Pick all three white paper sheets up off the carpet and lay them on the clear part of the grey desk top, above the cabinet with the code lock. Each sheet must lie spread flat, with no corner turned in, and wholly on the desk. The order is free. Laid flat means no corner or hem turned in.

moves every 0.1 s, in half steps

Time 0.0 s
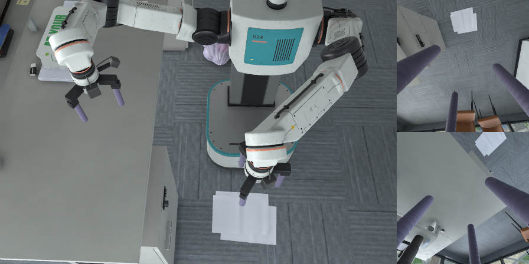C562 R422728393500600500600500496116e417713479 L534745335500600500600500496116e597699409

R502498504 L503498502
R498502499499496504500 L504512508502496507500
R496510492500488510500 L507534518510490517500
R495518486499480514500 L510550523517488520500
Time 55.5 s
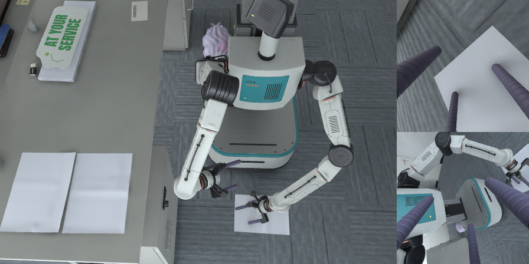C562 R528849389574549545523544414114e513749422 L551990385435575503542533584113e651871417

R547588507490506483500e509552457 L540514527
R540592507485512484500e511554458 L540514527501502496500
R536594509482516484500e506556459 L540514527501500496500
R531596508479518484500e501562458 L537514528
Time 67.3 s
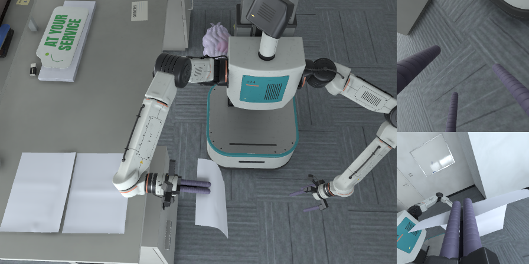C562 R502767340599506488492458410009e473741438 L616946389436577502541532585116e704831443

R424426505484532501500e503468550
R422426507485532504500e507470548
R422428507485532506500e511472543
R421430509485534506500e513474540
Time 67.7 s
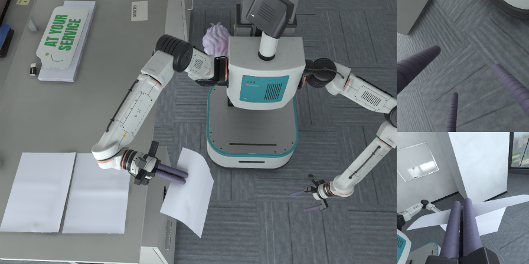C562 R484750342593506463471447420009e475733449 L616946389436577502541532585116e704831443

R420432510487534508500e517478538
R418432513488534509500e518482533
R416434515490534510500e518484529
R417438518492534511500e519484524
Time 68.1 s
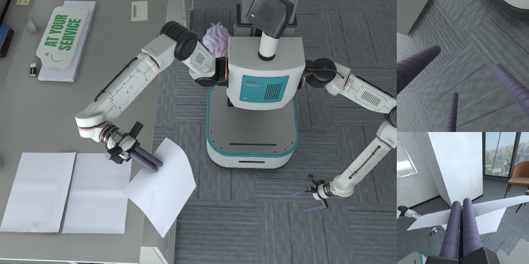C562 R468737344582507443458439433009e478729458 L616946389436577502541532585116e704831443

R414442521493534512500e522486521
R414446525495534514500e520488517
R413448530498534513500e519490514
R411454536502534514500e519492512
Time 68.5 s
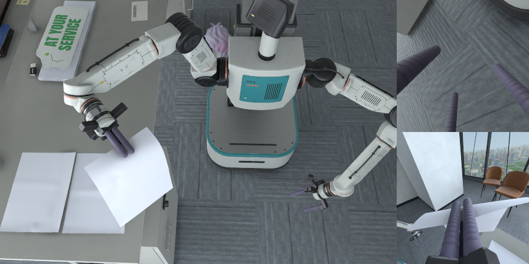C562 R446723350560512421448431450009e482726463 L616946389436577502541532585116e704831443

R410462540504534515500e518494506
R411470549508534513500e523498492
R414480555512532511500e520500490
R416492562517530510500e514500488
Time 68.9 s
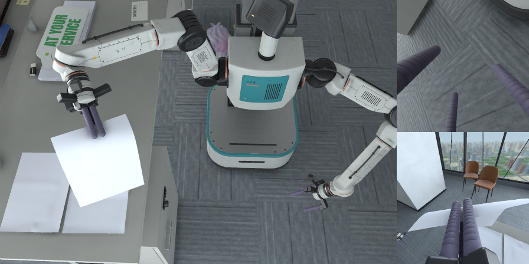C562 R429717359540520411444428459009e486725463 L616946389436577502541532585116e704831443

R419506572521528508500e510502487
R425520577525526506500e505502494
R432530581528526503500e499500502
R435534584528526499500e496500505
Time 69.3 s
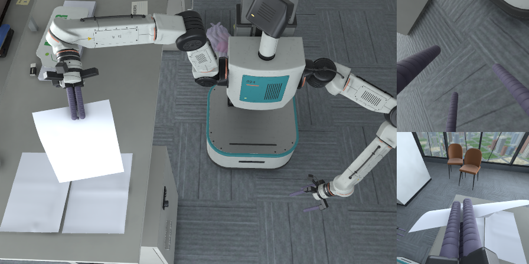C562 R409720377517540410438433459009e488725463 L616946389436577502541532585116e704831443

R437536585528526496500e493502492
R441538583526526495500e492506484
R445542581526526492500e491506488
R454544578522526487500e492502494
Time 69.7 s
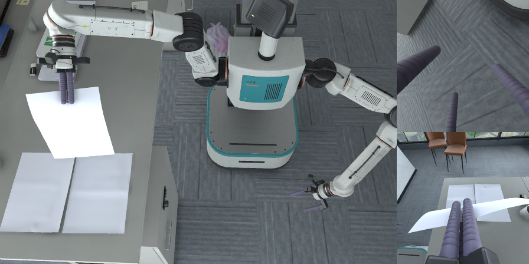C562 R396728395501556417427444461009e486725462 L616947389436577502541532585116e704831443

R464546578518526483500e500500497
R481554573513524480500e511498498
R499560569510520480500e519498494
R505564574514514485500e517504480
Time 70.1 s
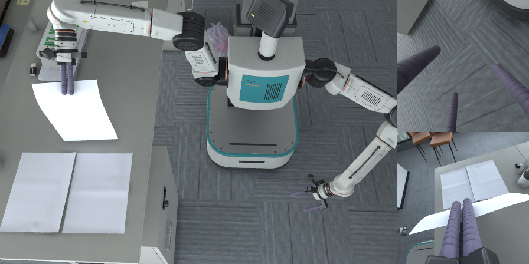C562 R391741411496565424414459470009e488725462 L616946389436577502541532585116e704831443

R505564576516508492500e511506478
R505564576515502496500e507502488
R505562576511500498500e503502492
R504564568e502502491
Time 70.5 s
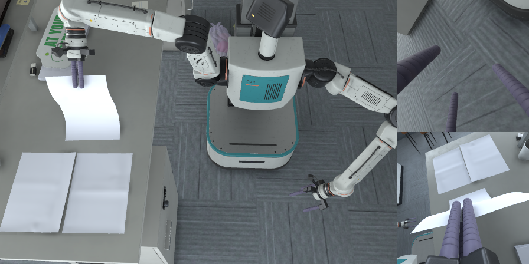C562 R392755428495572430411465470009e491725459 L616946389436577502541532585116e704831443

R505568561e499502492
R504570555496500499500e495502494
R502570551490500500500e488504499
R503572547490500500500e484504498
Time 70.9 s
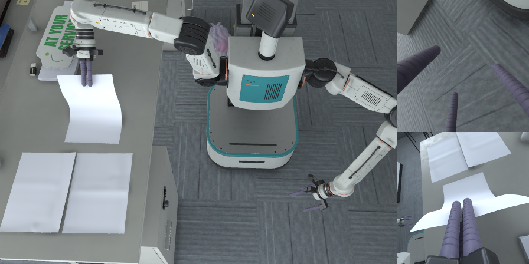C562 R393771441495569428411464471009e490726458 L616946389436577502541532585116e704831443

R503572542493500500500e478504496
R501570538e476508489
R501568536503500500500e475512484
R502566531507500500500e476514479
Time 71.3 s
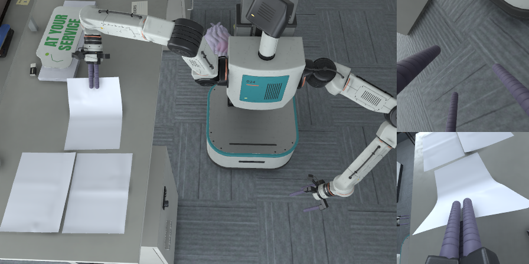C562 R394787449495567426411463472009e484727457 L616946389436577502541532585116e704831443

R502560527510500500500e478516473
R502556524511500498500e478518469
R503548520514500498514e482520467
R500526510523500500500e497524453
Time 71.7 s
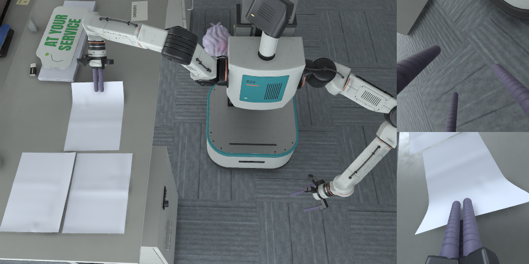C562 R394798454496572431411466470009e480731451 L616946389436577502541532585116e704831443

R498506499531500498524e511528441
R500498493537500498500
R501500496537500498507
R501500498530500497500
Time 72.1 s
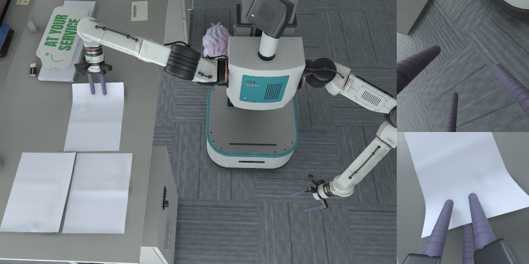C562 R394801453497588453411477462040e482737439 L616947389436577502541532585116e704831443

R499498502524500498505e505524464
R500492513518500499500
R502484521513500500508
R501462526507500500500e501492508
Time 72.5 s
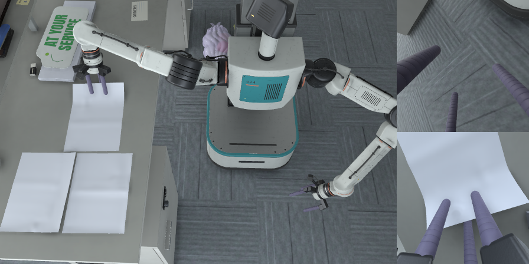C562 R394799456498594467410484459053e483740434 L616946389436577502541532585116e704831443

R501438518503498500529e505480524
R500416500496498499500e512468541
R500402483492500501540e518464553
R498396469489500502535e520464557
